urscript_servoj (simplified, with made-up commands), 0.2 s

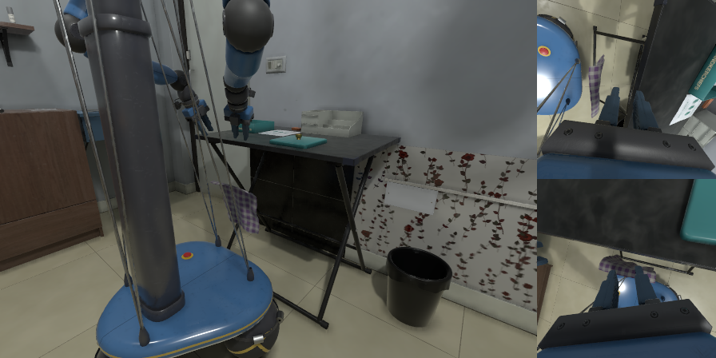R joints -51 -29 110 -8 -51 -147, 272 -12 779, 40 33 -85, 41 -90 -16, 30. L joints -8 -41 117 -1 -48 -83, 270 192 778, 46 -5 -88, 89 0 46, 26. Torso joints 725. Base. Camera -420 -717 922, 73 60 -31, 63 -77 0
right: servoj([-0.8983, -0.5066, 1.9262, -0.1385, -0.8833, -2.5689])
right: rq_move(174)
left: servoj([-0.1349, -0.7174, 2.0366, -0.0144, -0.8350, -1.4404])
left: rq_move(185)
set_torso([0.725])
set_base([0.000, 0.000, 0.0000])

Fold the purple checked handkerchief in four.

right: servoj([-0.8831, -0.4530, 2.0246, -0.1112, -1.1469, -2.3501])
left: servoj([-0.1050, -0.6833, 2.1444, 0.0128, -1.0627, -1.4795])
set_base([0.000, 0.000, -0.0002])
